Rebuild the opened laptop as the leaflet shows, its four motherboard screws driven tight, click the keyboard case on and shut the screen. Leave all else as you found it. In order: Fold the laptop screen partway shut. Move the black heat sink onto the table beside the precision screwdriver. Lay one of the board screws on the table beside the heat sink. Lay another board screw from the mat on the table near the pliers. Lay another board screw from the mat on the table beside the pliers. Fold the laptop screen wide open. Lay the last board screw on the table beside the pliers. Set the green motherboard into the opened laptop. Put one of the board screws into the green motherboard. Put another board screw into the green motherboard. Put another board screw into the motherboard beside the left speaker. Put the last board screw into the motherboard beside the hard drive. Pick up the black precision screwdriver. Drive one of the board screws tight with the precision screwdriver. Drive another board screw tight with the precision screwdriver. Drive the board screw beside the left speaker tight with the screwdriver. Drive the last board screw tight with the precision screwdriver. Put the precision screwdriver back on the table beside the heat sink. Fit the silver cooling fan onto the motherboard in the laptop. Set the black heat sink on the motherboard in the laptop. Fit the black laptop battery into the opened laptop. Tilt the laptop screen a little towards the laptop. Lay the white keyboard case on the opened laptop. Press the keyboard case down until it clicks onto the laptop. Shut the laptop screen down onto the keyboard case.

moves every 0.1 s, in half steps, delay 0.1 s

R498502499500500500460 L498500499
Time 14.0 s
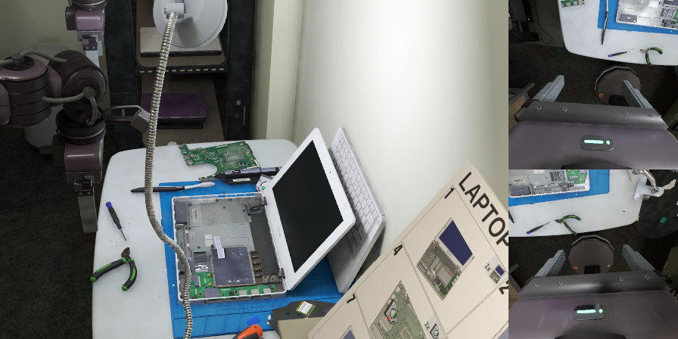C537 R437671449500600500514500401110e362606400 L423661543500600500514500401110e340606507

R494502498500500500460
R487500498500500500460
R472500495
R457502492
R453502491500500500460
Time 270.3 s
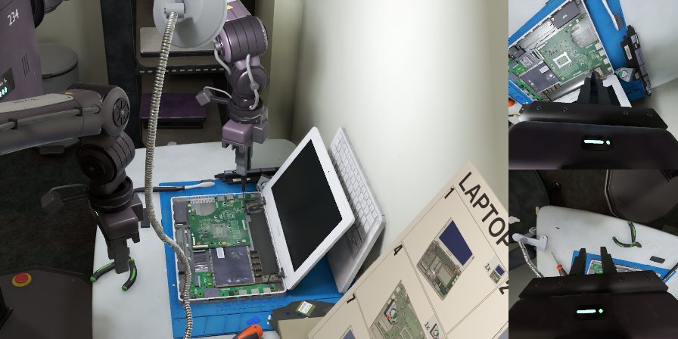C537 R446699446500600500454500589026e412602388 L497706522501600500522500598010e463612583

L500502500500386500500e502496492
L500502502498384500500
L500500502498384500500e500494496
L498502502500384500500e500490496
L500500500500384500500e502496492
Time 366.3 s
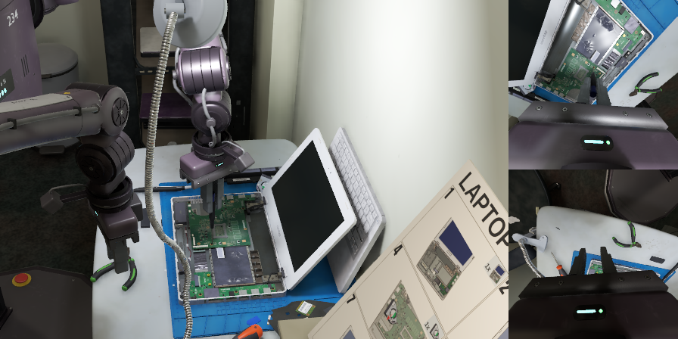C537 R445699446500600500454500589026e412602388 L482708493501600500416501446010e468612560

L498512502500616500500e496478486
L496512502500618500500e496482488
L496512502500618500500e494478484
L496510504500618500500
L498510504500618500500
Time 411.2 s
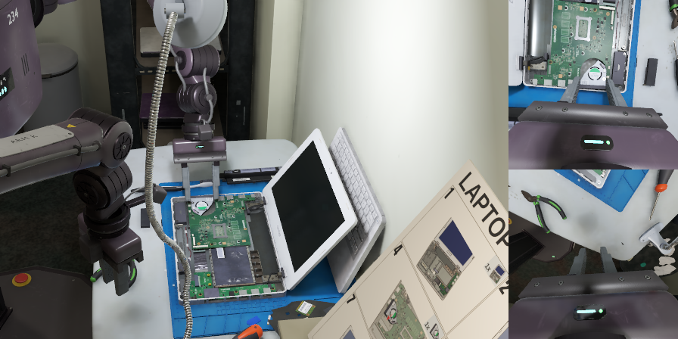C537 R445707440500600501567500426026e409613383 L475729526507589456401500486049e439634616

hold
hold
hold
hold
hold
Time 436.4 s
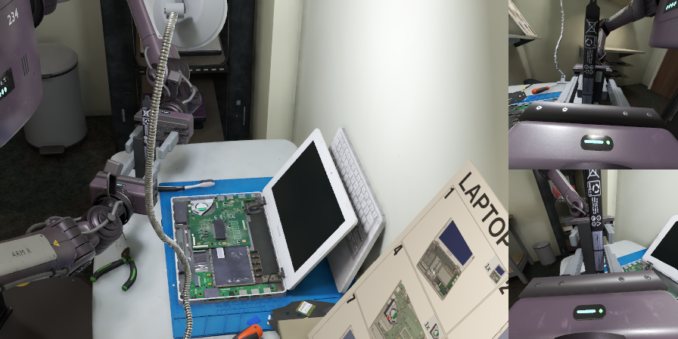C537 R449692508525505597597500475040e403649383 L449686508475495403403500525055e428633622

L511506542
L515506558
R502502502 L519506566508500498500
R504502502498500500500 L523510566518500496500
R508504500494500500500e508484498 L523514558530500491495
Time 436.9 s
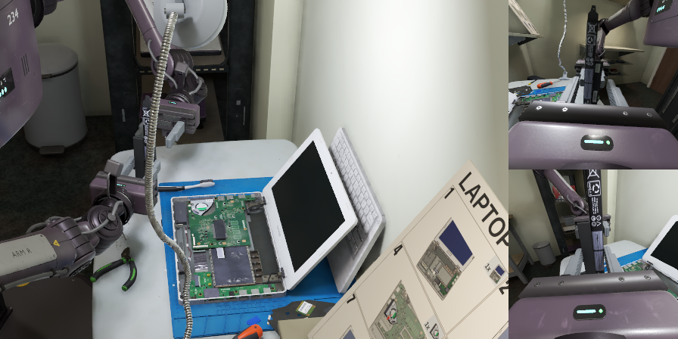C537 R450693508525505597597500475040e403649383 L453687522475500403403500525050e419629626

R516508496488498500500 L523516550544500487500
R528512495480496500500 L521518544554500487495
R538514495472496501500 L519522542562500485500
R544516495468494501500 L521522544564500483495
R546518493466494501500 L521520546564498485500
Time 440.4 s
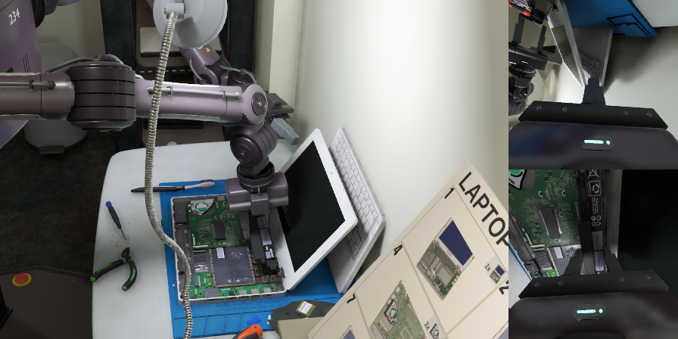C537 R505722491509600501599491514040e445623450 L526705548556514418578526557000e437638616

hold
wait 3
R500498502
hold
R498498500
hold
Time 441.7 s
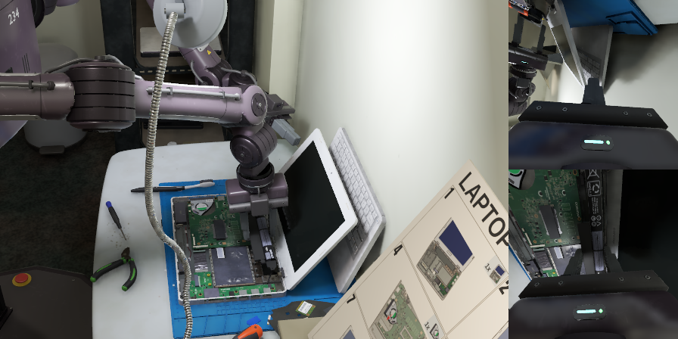C537 R505723491509600501599491514040e445623450 L526705547556513418578525557000e438639615

R500522502e500522502
R500518502
R500514500
R500510502
R500506502
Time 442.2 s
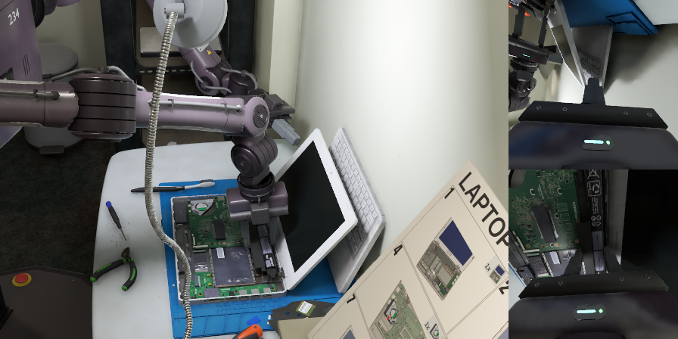C537 R506728491509600501599491514040e445628451 L526705547556513418578525557000e438639615

R498504502
hold
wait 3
R500500502500500500510
R500500500500500500505
hold
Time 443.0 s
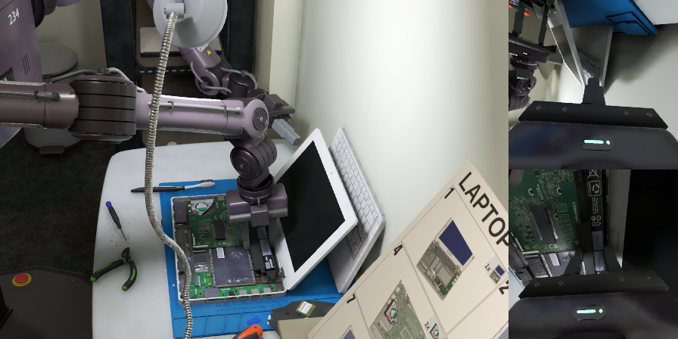C537 R506729491509600501599491514040e445629452 L526705547556513418578525557000e438639615

hold
hold
R500502502
hold
hold
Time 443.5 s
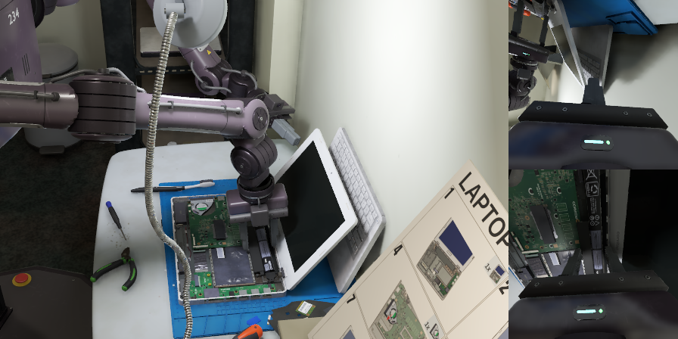C537 R506729491509600501599491514045e445629451 L526705547556513418578525557000e438639615

hold
hold
R500494502500500500493
R500486500
R502484494500500502500
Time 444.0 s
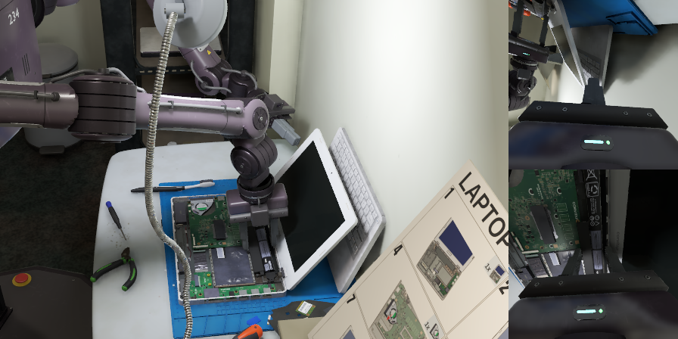C537 R506729491509600501599491514045e445629451 L526705547556513418578525557000e438639615

R504486486498500506500
R508492480498500508500
R510498476498498508493
R508502476498498508500
R508500482500500506493
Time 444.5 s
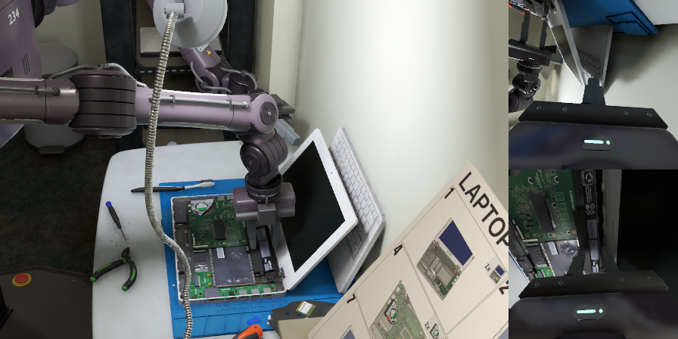C537 R508726487503600500599497515031e445628454 L526705547556513418578525557000e438639615

R504500490500500504500
R502504496500500502493
R500510500
R500514500498500500493
R500514500
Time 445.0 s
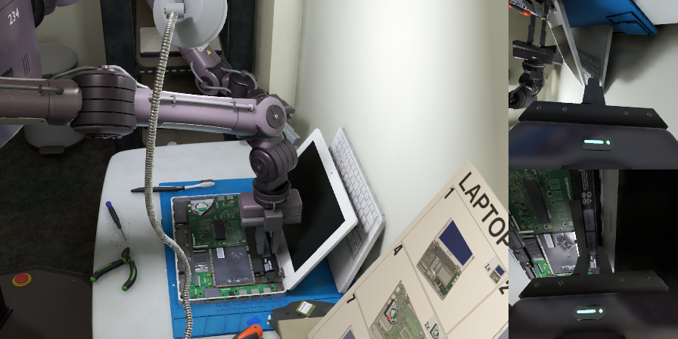C537 R509727484500600501599500515017e444631457 L526705547556513418578525557000e438639615

R498514504500500500497
hold
R498510502500500500497
hold
hold
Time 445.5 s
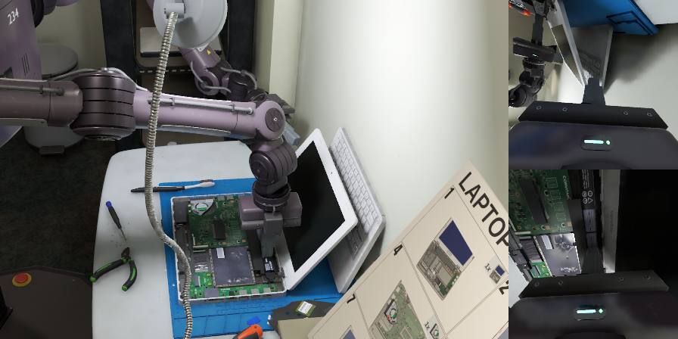C537 R509728484500600500599500514000e444633459 L526705548556513418578525557000e438639615

hold
hold
hold
hold
R498502502 L504502498
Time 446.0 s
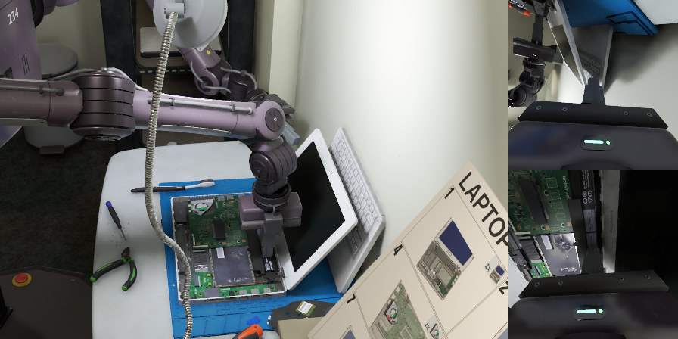C537 R509728484500600500599500514000e444633459 L526705548556513418578525557000e438639615

R498496502 L506504492
R496488506500504498500 L510504486
R494480512500512498500 L512504480
R488482520502518498500 L515506474
R483488528502524496500 L519508472
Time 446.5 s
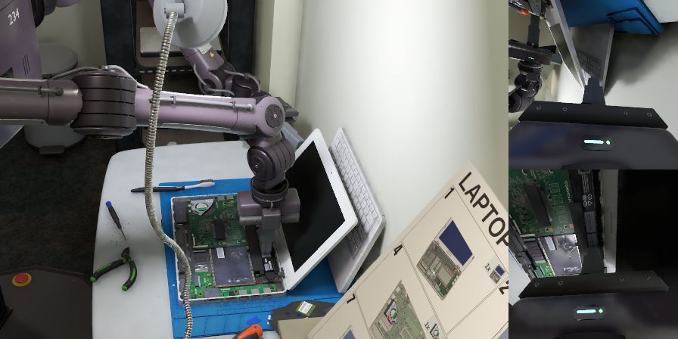C537 R508726485501600500599499510000e444630456 L528705544556513418578525557000e440640614

R481494534502530494500 L516506476
R479498538504534494500 L512504478
R477500540504534494500 L510504486
R477500538504534494500 L506504492
R479500538504534494500
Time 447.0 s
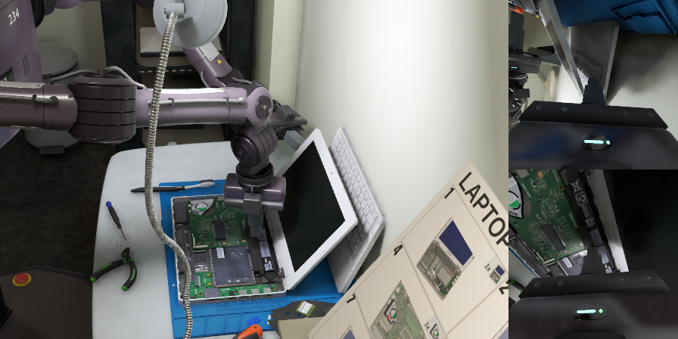C537 R502724495507600503597494478000e445629449 L533706537556513418578525557000e444643609

R479500538502534494500
R477500540502534494500
R477502540504534494500
R479502538504534494500
R479500536502532496500
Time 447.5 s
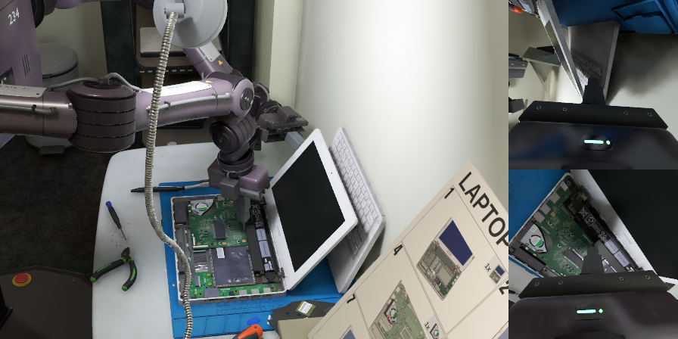C537 R497723505514599503584490447000e445632449 L533706537556513418578525557000e444643609

R477500538502532496500
R477502536504534494500e500504514
R479504536504534494500
R481506534502530494500
R485514528502524496500
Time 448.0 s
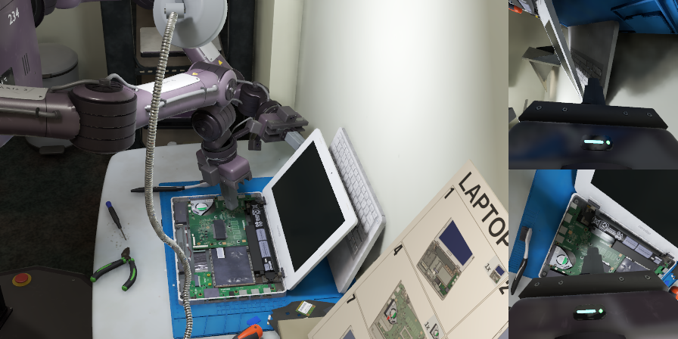C537 R491723515519598501563488423000e444634454 L533706537556513418578525557000e444643609

R488524520502518496500
R494532510500510498500
R496534506500504500500
R498528502
R498522500
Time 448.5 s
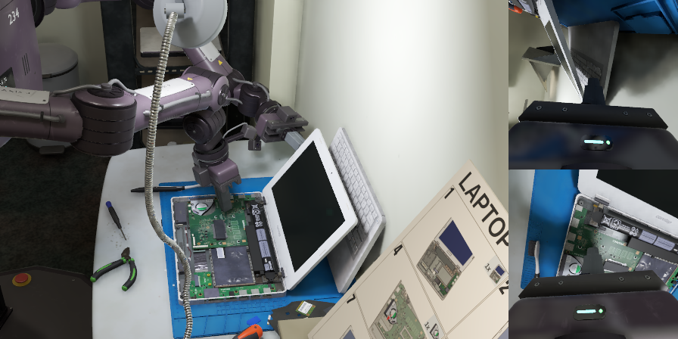C537 R489730518521598499553488416000e443639458 L533706537556513418578525557000e444643609

R500518500
R500522500
hold
hold
hold
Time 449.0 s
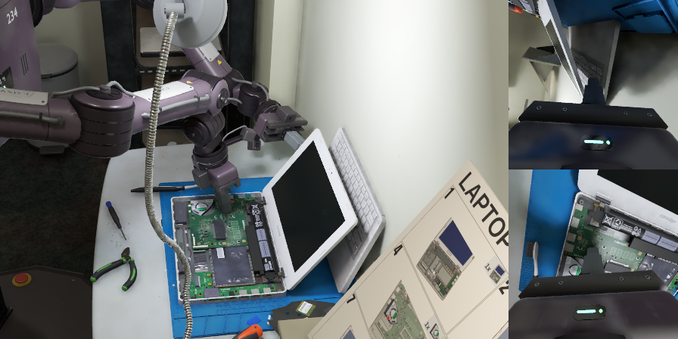C537 R489730518521598499553488416000e443639458 L533706537556513418578525557000e444643609

hold
L506506500
hold
hold
hold
L498502500
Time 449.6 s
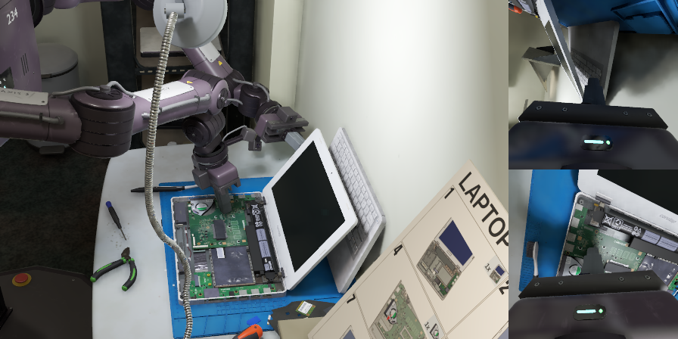C537 R489730518521598499553488416000e443639458 L533706537556513418578525557000e444643609

L494500500
L488496498
L480490496
L472486497
L462482495
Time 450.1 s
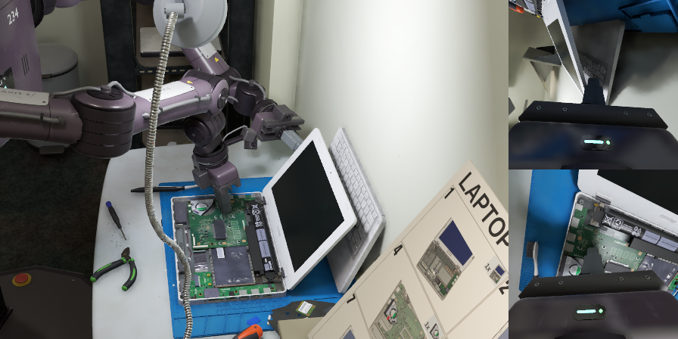C537 R489730518521598499553488416000e443639458 L530704536557513419577525558000e442640612

L456482493498504500500
L452486493
L456490493
L462496495
L470500495
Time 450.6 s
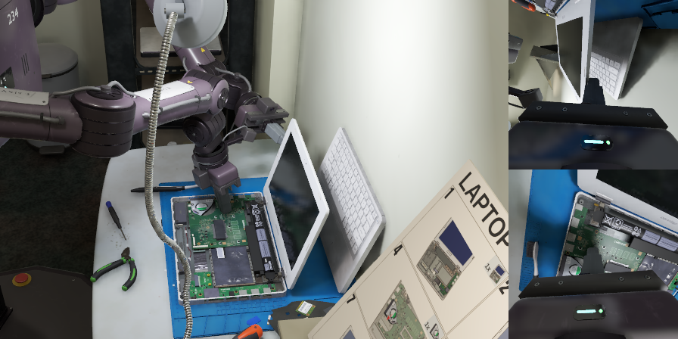C537 R489730518521598499553488416000e443639458 L521700535557513419578525558000e437636617

L476504498
hold
L488506498
hold
hold
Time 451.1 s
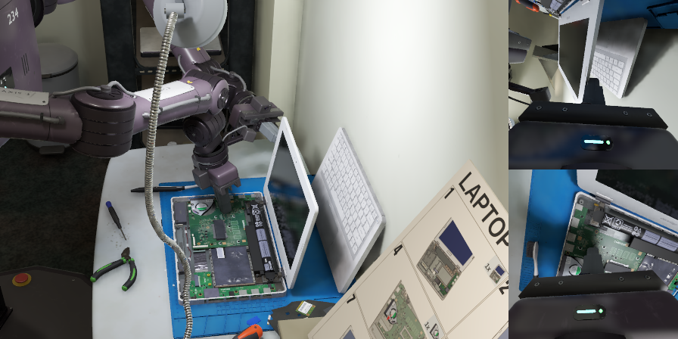C537 R489730518521598499553488416000e443639458 L519699535557512418578525558000e435636618

R500514500 L492508502
R500504500 L492508508
R496488494 L494510522
R490472484500498500500 L493510534500502502528
R481464468500498502500 L503506542
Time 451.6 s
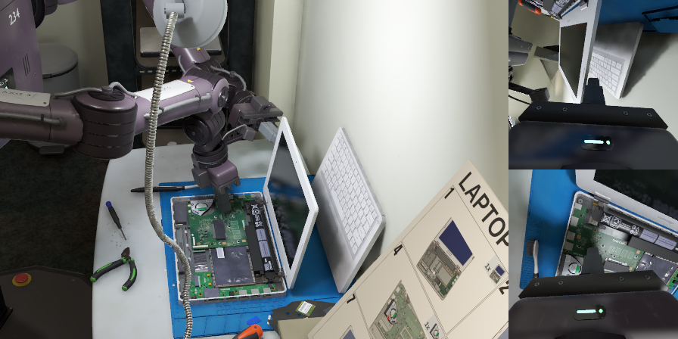C537 R488728517521598499553488416000e443639457 L518700538555513418578526557000e434636618

R471466449500496504500e507468430 L509512540502500500500
R461472431500496506500e506454420 L519522530504498502500
R452480419500496506500e498460410 L532530515504496504500
R448482413500494508500e488472402 L542538499506496504500
R448484411500494508500e484456410 L550544491508496504500
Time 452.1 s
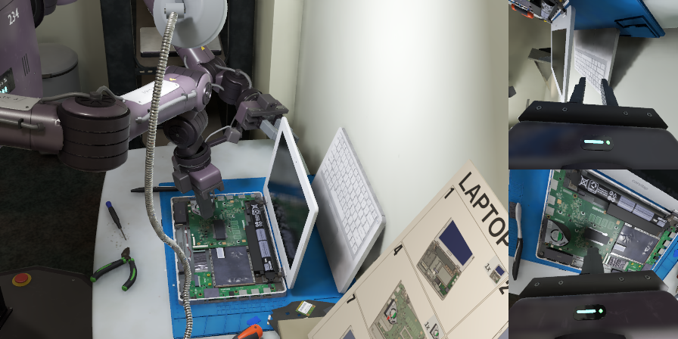C537 R478720500517599500557490418000e444630437 L524705545557516419577526559028e435637618

R450484411500494508500e478458416 L548544489508496504500
R448482413498494508500e468474411 L538536491506496504500
R448482413498494508500e462480415 L526524493504496502500
R448484415500494508500e454476415 L516518496504496502500
R448482415500496508500e449458425
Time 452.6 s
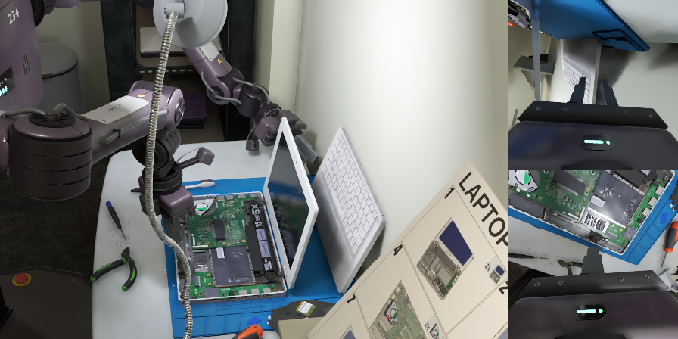C537 R464715474510600500562494422000e437622412 L534714542558523422574525563028e443642610

R448482413498496508500e443456429 L502502502
R448482413498494508500e433474427
R450482415500494508500e427484431
R454486423500496508500
R459488435498496506500
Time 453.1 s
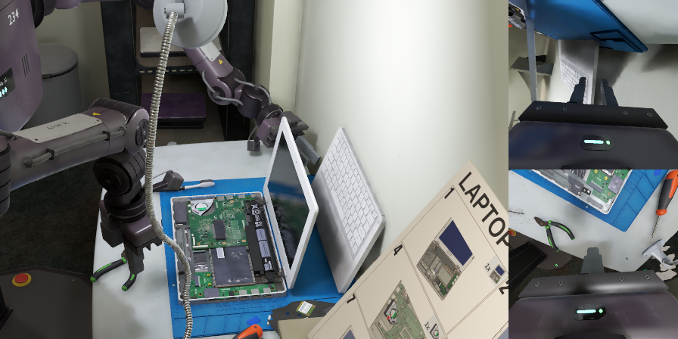C537 R450709450503600501566499425000e420614391 L535714542559523423573525563028e444643609

R471490455498496504500
R483494474
R492500488
hold
R500502502
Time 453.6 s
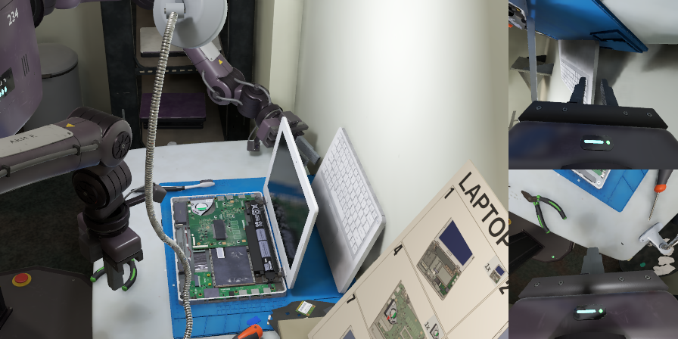C537 R445707440501600500567500426000e409614382 L535714542559523423573525563028e444643609

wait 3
L498502502
R502502500
L498502502
hold
hold
L504502496
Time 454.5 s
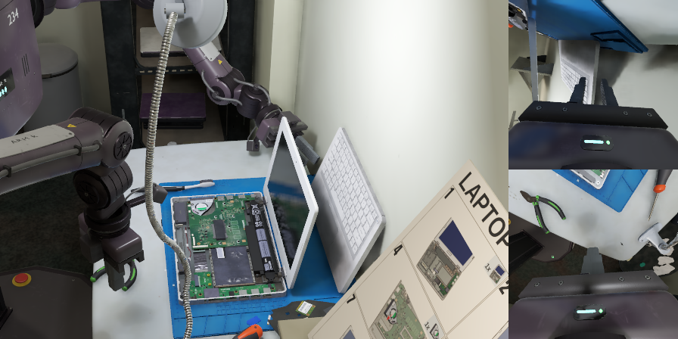C537 R445707440501600500567500426000e409614382 L535714542559523423573525563028e443643609

L508506488
L514508480
L519510474
L519510474500502500500
L514510476500504498500
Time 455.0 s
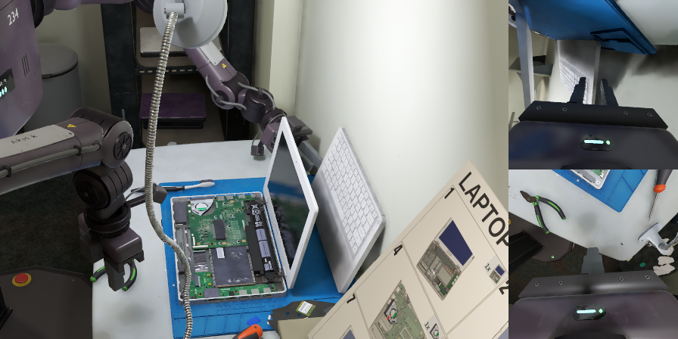C537 R445707440501600500567500426000e409614382 L538715538559523423573525563028e446645606

L504506482500506492500
L494504490498510484500
L490502496498514480500
L490502494498516480500
L490502492498516482500
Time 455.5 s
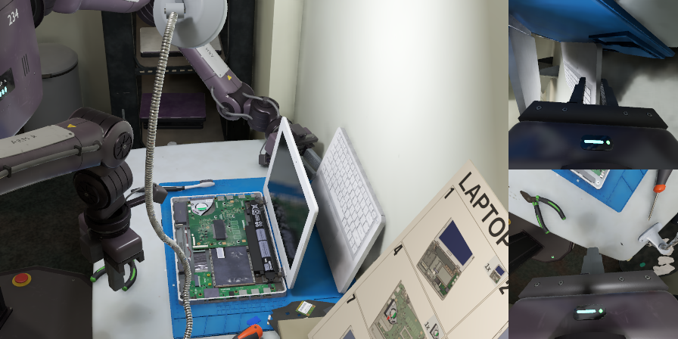C537 R445707440501600500567500426000e409614383 L539717533554518418581517557028e448650601

L490502492500518484500
L492502492500520486500
L492504492500520486500
L494504490500520488500
L496504486500516490500
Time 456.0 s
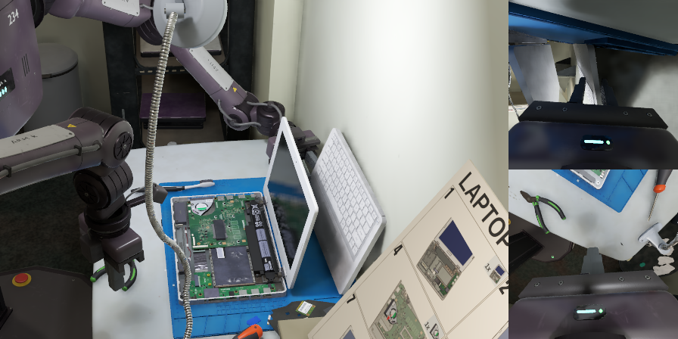C537 R445707440501600500567500426000e409614383 L536717531541510409591504541028e449659594

L498504482500512492500
L500504480500510494500
L500502482500506496500
L500502488500504498500
L500502496500502498500
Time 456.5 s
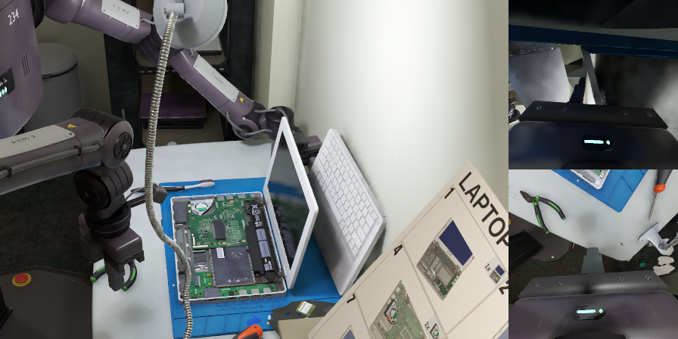C537 R445707440501600500567500426000e409614383 L536717526531509405595497531028e450665585

hold
hold
hold
hold
hold
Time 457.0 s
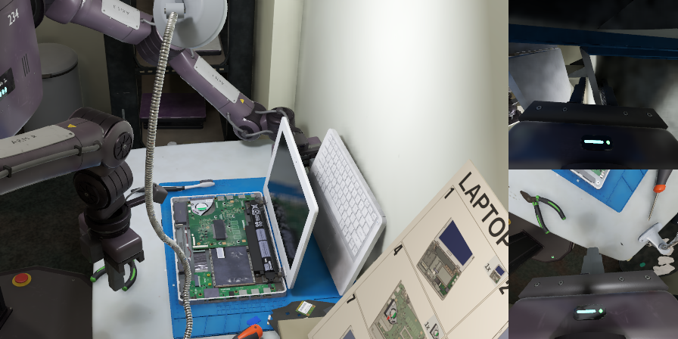C537 R445707440501600500567500426000e409614383 L536717525530509405595496530028e450665584

hold
L502502502500500500472
hold
L500502502
hold
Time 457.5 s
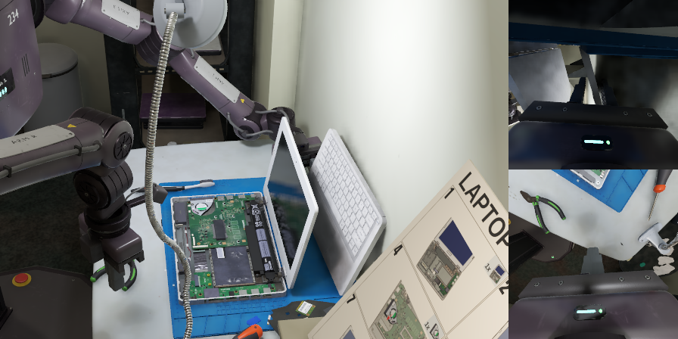C537 R445707440501600500567500426000e409614383 L536717525530509405595496530028e450665584

hold
hold
hold
hold
hold
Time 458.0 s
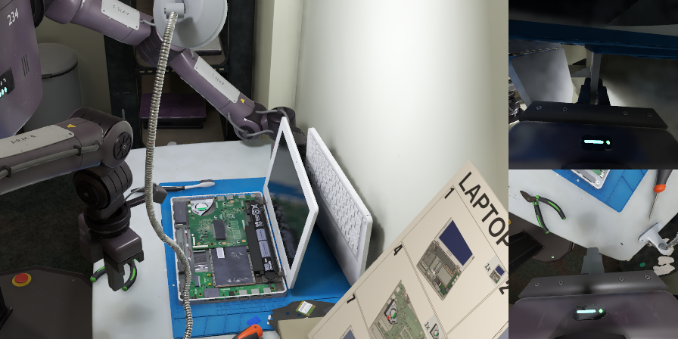C537 R445707440501600500567500426000e409614383 L535717524527509404596497527009e450666584

hold
hold
hold
hold
hold
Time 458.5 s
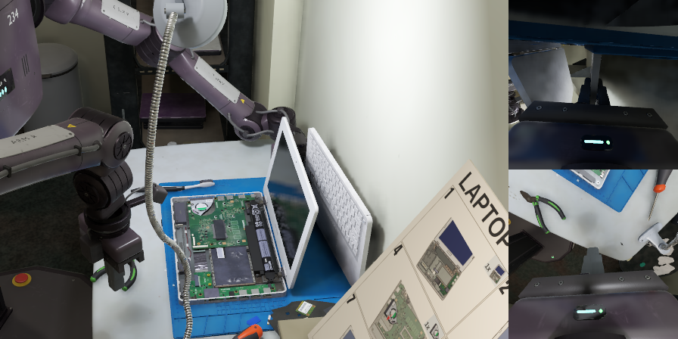C537 R445707440501600500567500426000e409614383 L535717524527509404596497527009e450666584

hold
hold
L508498504498494498500
L506490504496496498500
L502474504494500498500
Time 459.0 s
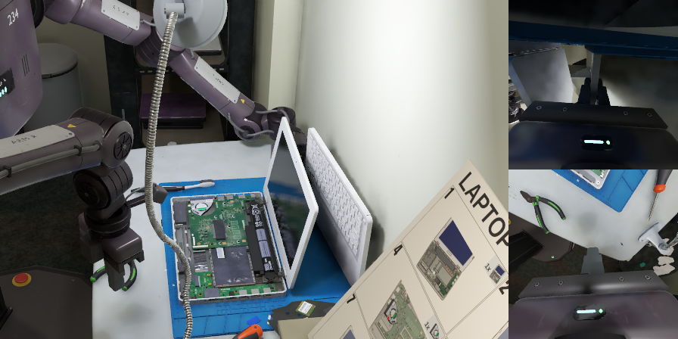C537 R445707440500600500567500426000e409614383 L535717524527509404596498527009e450665584

L496458504492504498500
L490440502490506498500
L486424500490508500500
L488408500492508502500
L490400502492506502500
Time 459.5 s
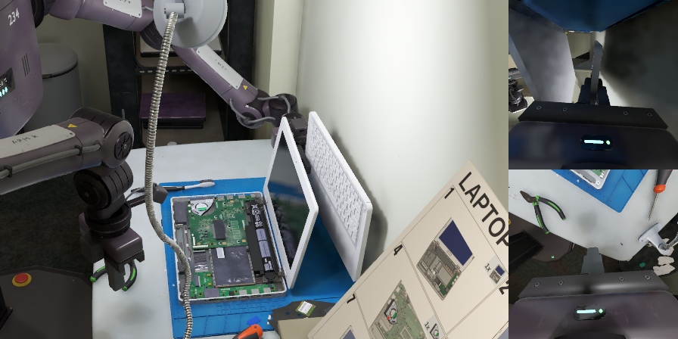C537 R445707440501600500567500426000e409614383 L533704524523504403597498523008e452656592

L492398502492504502500
L492396502494504502500
L492394502494504502500
L492398502494504502500
L490410500492506508500
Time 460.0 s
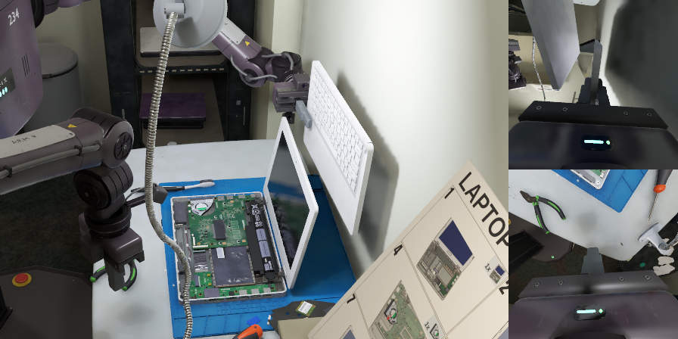C537 R445707440500600500567500426000e409614383 L531675524519501402598502519008e450635604

L488424500492506516500
L484440502492506524500
L480456502489506532500e488484514
L478470500487508540500
L476480500489508544500
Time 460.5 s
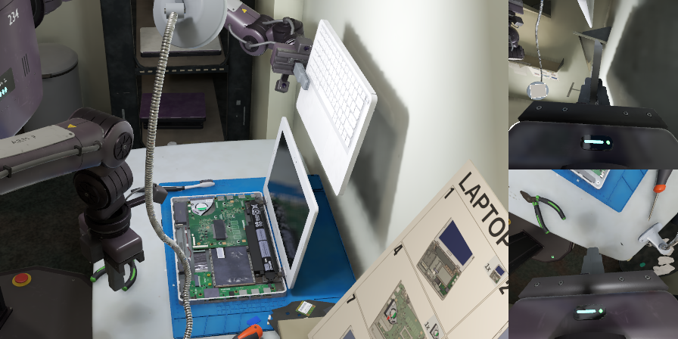C537 R445707440500600500567500426000e409614383 L527656524513498401597522513008e446626610

L470486499489508544500
L464486499489508544500
L454492499489508546500
L444496497491506546500
L432502495491504544500
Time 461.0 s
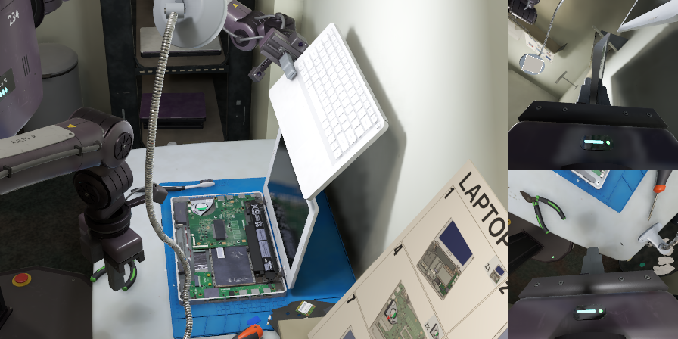C537 R445707440500600500567500426000e409614382 L518652523508494400578562502009e440627615

L422506494491504544500
L418512494493504544500
L418518492493504544500
L422530492495504540500
L426546495499502538500
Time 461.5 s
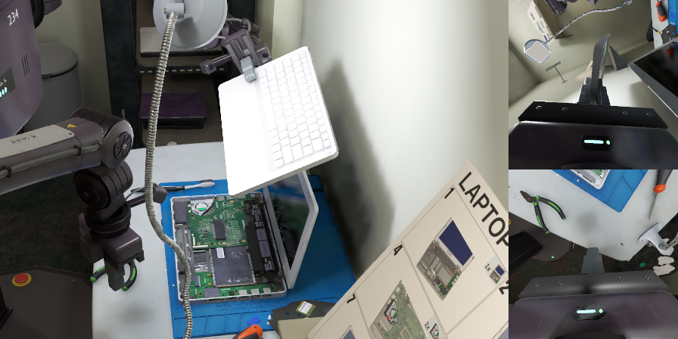C537 R445707440501600500567500426000e409614382 L498655520508492401544590496009e427627624

L432562495503502536500
L436572495505502532500
L444582495505502528500
L454586497506500522500
L464586497506500518500
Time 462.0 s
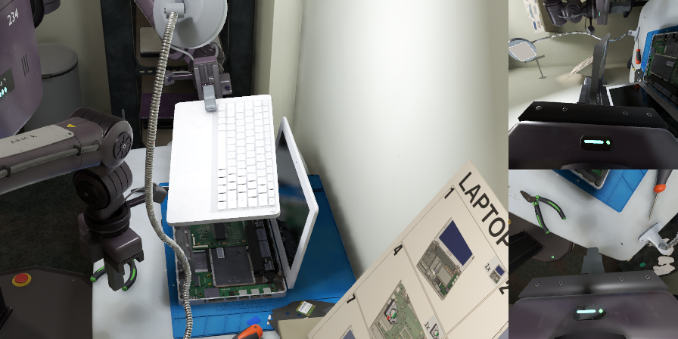C537 R445707440501600500567500426000e409614382 L480672518509499400512599500009e419628627

L476586500504500514500
L490584500
L500582502
L504570502
L506556502
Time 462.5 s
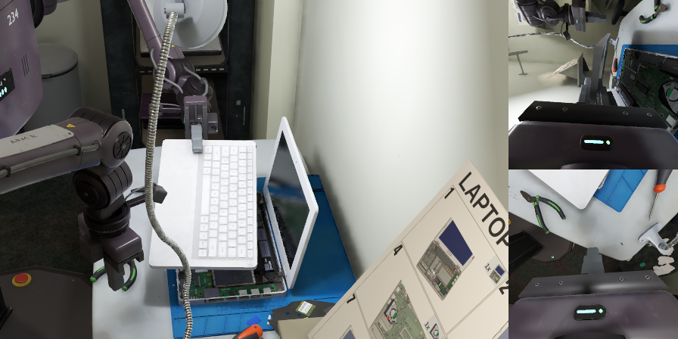C537 R445707440501600500567500426000e409614382 L474696517509504400501600504009e428634622

L504538502
L502524502498500502500
hold
L500502500
hold
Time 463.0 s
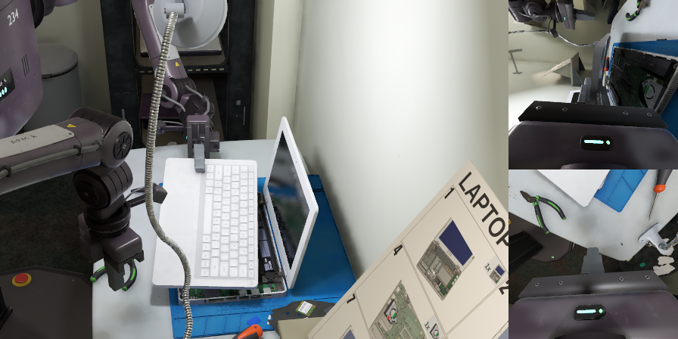C537 R445707440501600500567500426000e409614382 L475705517509504400500600504009e433639618

hold
L500500502
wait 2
L500498502
hold
L500500502
hold
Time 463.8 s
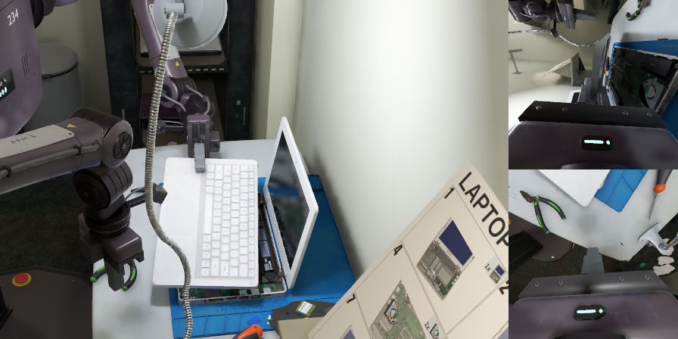C537 R445707440501600500567500426000e409614382 L475705517509504400500600504009e433639618

hold
R512504508500502498500 L502504502498496498500
R530508517500504496500 L504510502498492498500
R551514529500506492500 L508518502496488500500
R571520539500510488500e549502535 L512524504496486500500
R583522544500512484500e551504539 L510524504498488500500
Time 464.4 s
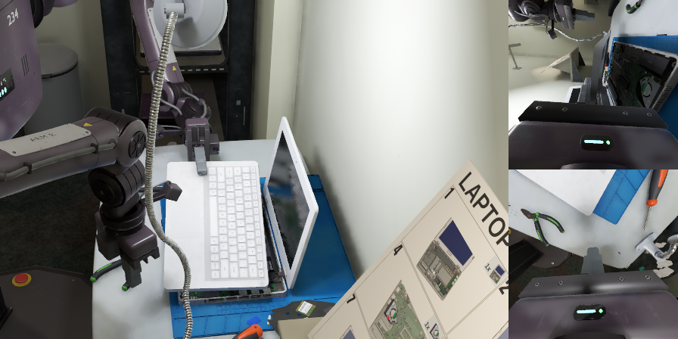C537 R456710446506600500563496423000e417615388 L477709518518504402500600504009e433642617

R585522546500512484500e549510541 L506520502498492500500
R581524544500512484500e549514547 L502516500500496500500
R575526540500510484500 L500514502
R555530529500508488500 L500512504504500498500
R534534519500506494500 L498516504510500500500
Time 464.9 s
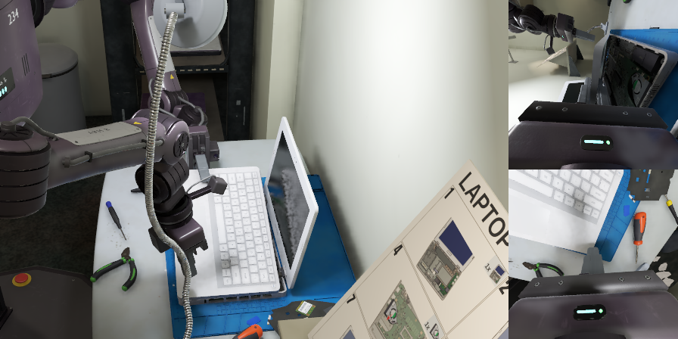C537 R476716456519598499555489417000e428618398 L478712518521504402500600504008e434644616

R514528508500502496500 L498516504514498500500
R502520502 L498514504514500500500
R500510502 L500510504510500500500
L500506502506500500500
hold
